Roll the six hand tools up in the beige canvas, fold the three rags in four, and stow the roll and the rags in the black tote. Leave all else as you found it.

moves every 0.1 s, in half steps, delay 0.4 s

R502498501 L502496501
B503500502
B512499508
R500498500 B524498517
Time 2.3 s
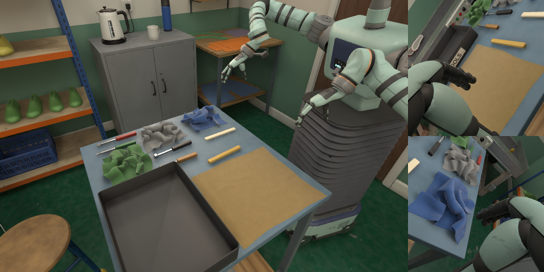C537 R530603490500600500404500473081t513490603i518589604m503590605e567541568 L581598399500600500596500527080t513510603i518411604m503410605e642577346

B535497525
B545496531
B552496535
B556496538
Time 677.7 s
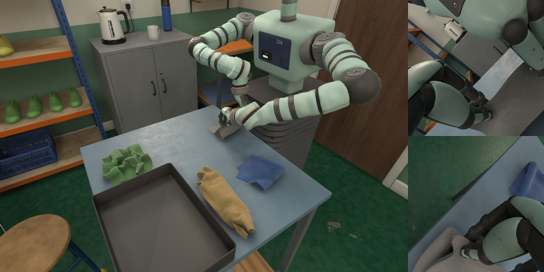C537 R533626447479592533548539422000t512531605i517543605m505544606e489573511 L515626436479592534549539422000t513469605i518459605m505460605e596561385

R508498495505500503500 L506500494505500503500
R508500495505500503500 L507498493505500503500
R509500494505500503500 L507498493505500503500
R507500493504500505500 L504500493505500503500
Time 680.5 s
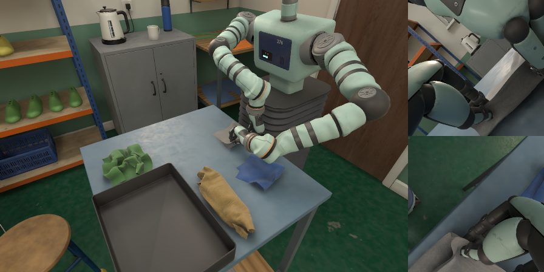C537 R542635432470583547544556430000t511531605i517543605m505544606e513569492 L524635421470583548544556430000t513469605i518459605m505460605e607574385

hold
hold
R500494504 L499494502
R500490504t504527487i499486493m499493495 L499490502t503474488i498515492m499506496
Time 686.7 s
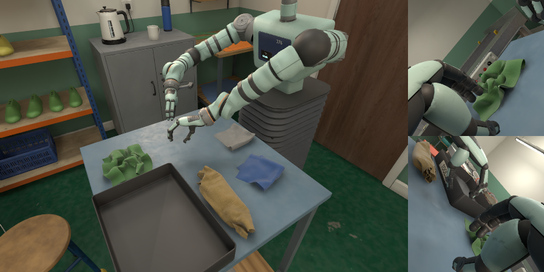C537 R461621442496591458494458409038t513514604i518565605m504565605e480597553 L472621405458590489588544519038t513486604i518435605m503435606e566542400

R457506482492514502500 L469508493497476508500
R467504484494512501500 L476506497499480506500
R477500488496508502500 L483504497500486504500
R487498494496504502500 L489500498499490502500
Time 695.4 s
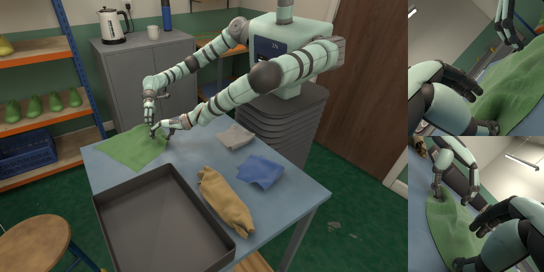C537 R437636454501585447503447415039t513513604i518565605m504565605e479607553 L451636428448585492584553511038t513486605i518435605m503435606e540562402

hold
Rt501494500
Re486476503
R504502500e472454511
Rt501495500e471448508
Re473450502
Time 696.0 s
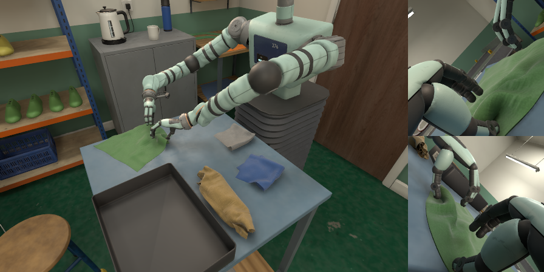C537 R437636455501585447503447415039t512514605i518565605m504565605e479607554 L451636429448585493584553510038t513486604i518435605m503435606e540562402

Re476452497
Re478454494
Re480456490 Lt501506500
Rt502496501e482460487
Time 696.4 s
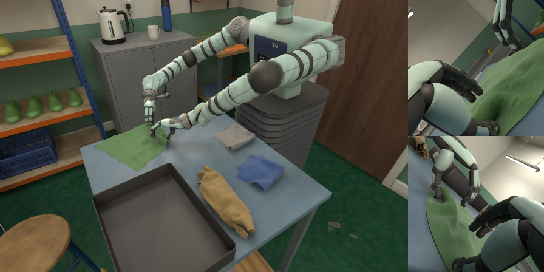C537 R437636455501585447503447415039t512513604i518565605m504565605e474599556 L451636429448585493584553510038t513486604i518435605m503435606e540562402

Re485462486
Re489468484 L504500498502498501500
R509502496500502500500 L510500495502496501500t501506501
R518502490500506500500 L518500490500494500500
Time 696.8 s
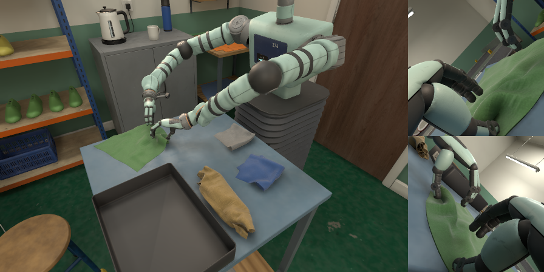C537 R437636454501585447503447415039t512513604i518565605m504565605e470588556 L451636429448585493584553510038t513486604i518435605m503435606e540562402

R526502485501508498500 L526500485500492500500
R529502483501508498500 L530500481500490500500
R530502481500510500500 L533500478500490500500t498506500
R530502481500510500500 L534502479500490500500e523518474
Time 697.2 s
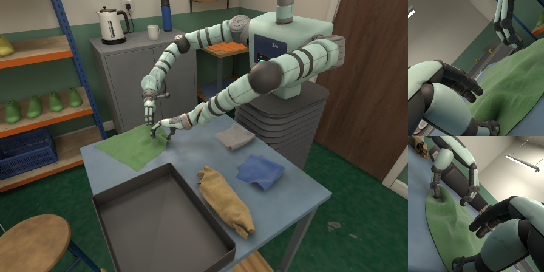C537 R438636454501585447502447415039t513513605i518565605m504565605e467581555 L452636428448585493584553511038t514486604i518435605m503435606e540563401

R530502481498510499500t501497500 L533502481500490500500t497505500
R530502481498510499500 L532500480500490500500
R530502481500510500500 L532500480500490500500t497505500
R529502483500510500500 L532502480500490500500
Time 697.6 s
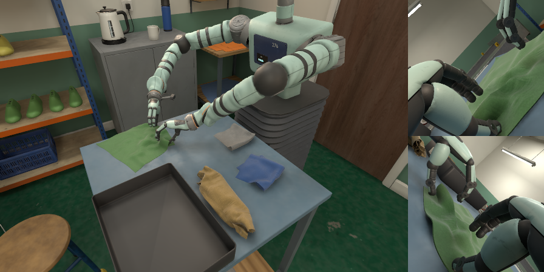C537 R443636450497585447496447415039t513513605i518565605m504565605e468581555 L458636424448585489583553518039t514487605i518435605m503435606e545563396

R529502483501510498500t502497499 L532502480500490500500
R531502484500510500500 L532500482500490500500t498504500e512504489
R532502487500510500500 L533500485500490500500e511502490
R532500494498508499500 L531500491500492500500e511504490
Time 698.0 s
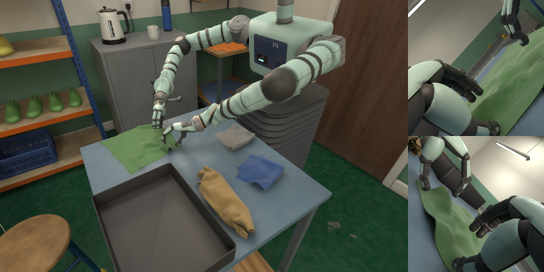C537 R448636447493585447490447416039t512514605i518565605m504565605e468583555 L464636420449585486582553523039t513487605i518435605m503435606e548564392

R533500497498508499500t501496501 L533500497500492500500e511506490
R534500502500508500500e509522505 L533500499498494499500
R535500508501506498500e509520508 L533500504498494499500t500504501
R536500510501504498500 L534500507501494498500
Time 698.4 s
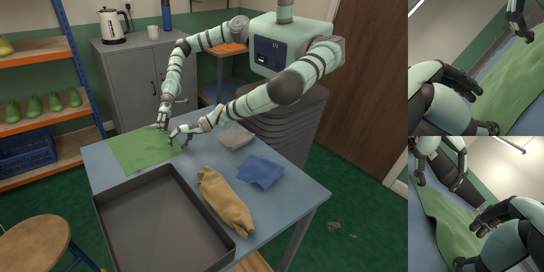C537 R454636444489585449483447417039t513514604i518565605m504565605e469587555 L471636416451585482580553530038t512486604i518435605m503435606e552565388

R535500512501504498500 L532500508501496498500
R535500515500506500500 L533500511t501505500
R534500517502506501500t500496501 L532500513500496500500
R536500518503504499500 L532500513501496498500e503510499
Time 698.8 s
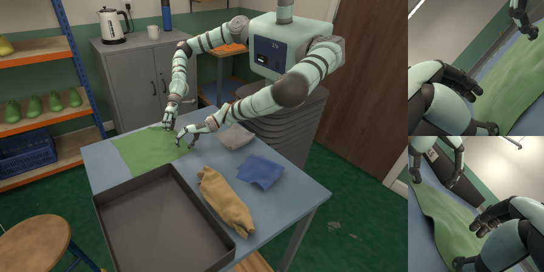C537 R460636444487585449479448418039t513514604i518565605m504565605e470589556 L477636416452585479578553533038t511486604i518435605m503435606e554566387

R536500518501504498500 L532500513501496498500
R534500517500504500500 L532500513501496498500e513524494
R535500515500506500500 L532500513501496498500e521536492
R535500515501506498500 L532500513e519528493
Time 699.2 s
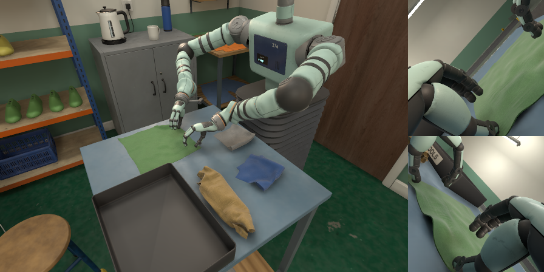C537 R467636447485586451476448418038t513514604i518565605m504565605e472592559 L484636419453586479578552535038t512486605i518435605m503435606e557568385

R529502513 L526500511500498500500e508518498
R521500511500502500500t501495500 L519500507e504512500
R512500507 L511500505500498500500e502506501
R506500501
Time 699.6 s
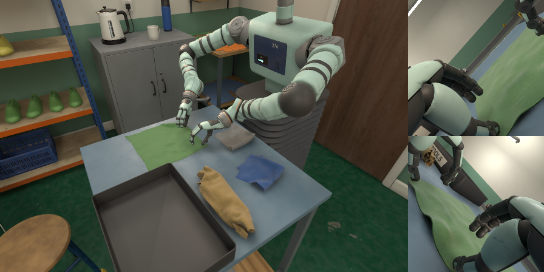C537 R474636451483586452472449418038t513515605i518565605m504565605e474595562 L490636421455586478578550538038t513486605i518435605m503435606e560572384

hold
Rt501495500
Rt501493500i500501500m500501500 L503498499t501505500i500499500m500499500
R502492501 L500490500
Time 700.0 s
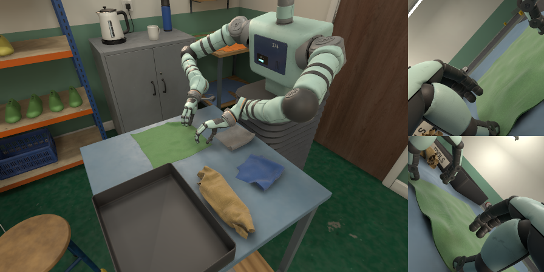C537 R478636453482586453471450419038t513515605i518565605m504565605e475597563 L494636423455586477577550539038t513486605i518435605m503435606e561575383

R500482500 L500482500
R498474499501502498500 L498476499t500501500
R496474500502504497500t500502500 L496474495499500497500t499497500
R487478502505508496500t499504500 L493480493503500492500
R477486502509512494500t499505500 L487486490506500490500
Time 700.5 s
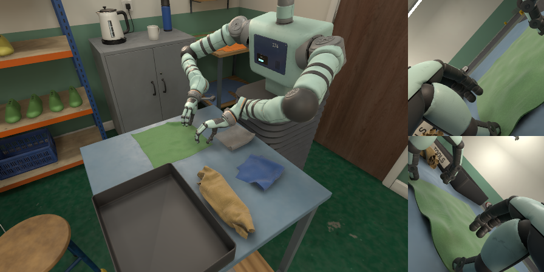C537 R478636453482587453471450419041t513512604i518565605m504566605e475597563 L494636423455587477577550539042t513489605i518435605m503434606e561574383

R467490503513518494500 L482490487508498486500e493462500
R462490505517522492500 L477490484508498484500t500499500
R459488505516524489500 L476488483509500482500
R457490504516524489500e484468473 L476488483509500482500
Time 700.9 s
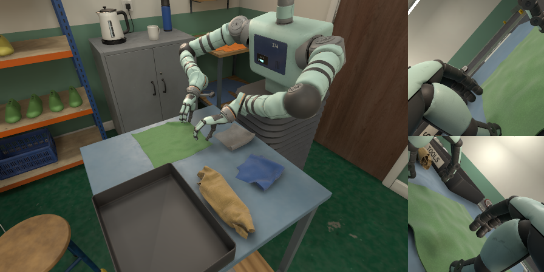C537 R476631453483588456467452419043t513510605i518565605m504566605e473593562 L493631422458588478578548540041t513489605i518435605m503434606e562570382

R457490504518524490500 L476488483509498482500
R457490504518526490500 L475490480509498482500
R458494503519526488500 L475494480509500482500
R459500498517524487500 L476500483511500483500e486478510
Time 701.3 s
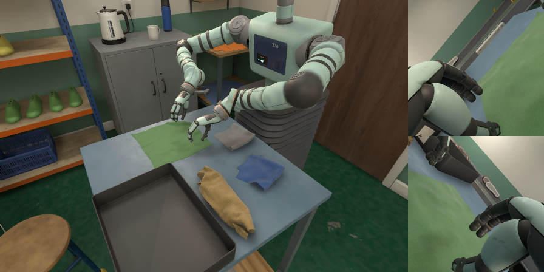C537 R467630454483593468451464420040t512513605i518565605m504566605e470588559 L488630418469594484583535543040t513487605i518435605m503434606e560562382

R462506493516522486500 L474508484512500481500e482486514
R466510491513520487500 L476510485509500482500
R472510492512516489500 L480510487507500485500
R481510493511514490500 L485510491506500490500
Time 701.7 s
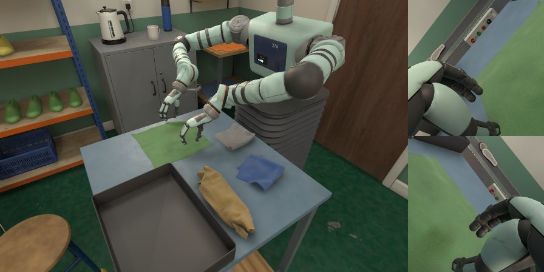C537 R458629455487598485434480428040t512513605i518565605m504566605e467582552 L483629414482598490587520546040t513487605i518435605m503434606e559556383

R487506494506510494500 L490506494504500493500
R492502497504506498500 L495502497503500495500
L498498499
R500498500
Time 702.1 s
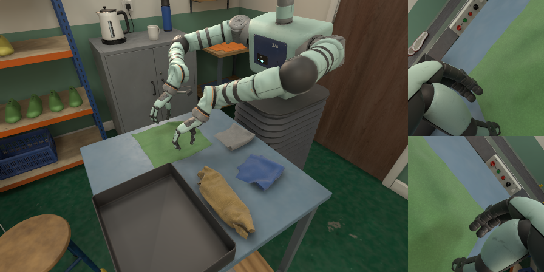C537 R450632454496600496422495437040t512513605i518565605m504566605e466580545 L477632411496600497588505547040t513487605i518435605m503434606e555554386

R502498501500500500500
R502496501
hold
hold
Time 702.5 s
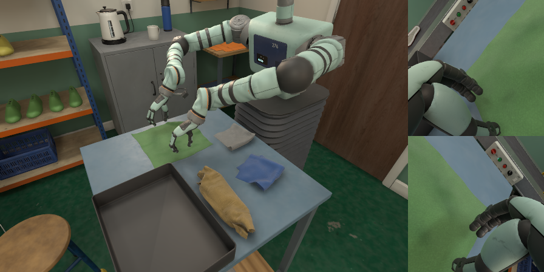C537 R448633453500600500419500441040t512513605i518565605m504566605e466579541 L476633410500600500588500547040t513487605i518435605m503434606e554554387

hold
R502498501
R500500500
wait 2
L503498502
R502500501 L503502502
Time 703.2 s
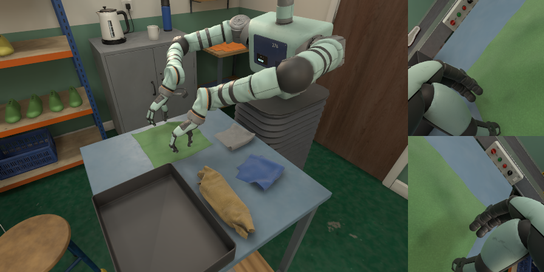C537 R447633453500600500419500441040t512513605i518565605m504566605e466579541 L476633410500600500588500547040t513487605i518435605m503434606e554554387

R502506501 L504508500
R503510502 L503510502
R503510502 L503510502
R502508501 L503510502
